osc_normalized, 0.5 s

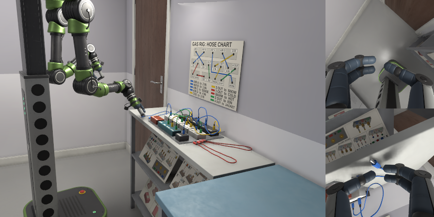R 530 -108 870, 63 5 -78, 28 92 29, 15, tips 0 -17 129, 12 15 130, -12 16 131. L 358 341 1058, 11 33 -94, 48 -84 -24, 16, tips 0 17 130, 12 -16 131, -12 -16 130. Base. Camera -301 -1566 1334, 54 80 -24, 83 -55 3

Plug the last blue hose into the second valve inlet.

[0.001, -0.003, -0.052, 0.000, 0.001, -0.007, 0.76, 0.000, 0.000, 0.000, 0.000, 0.000, 0.000, 0.000, 0.000, 0.000, 0.000, 0.000, 0.000, 0.000, 0.000, 0.000, 0.74, 0.000, 0.000, 0.000, 0.000, 0.000, 0.000, 0.000, 0.000, 0.000, 0.000, 0.000, 0.000]
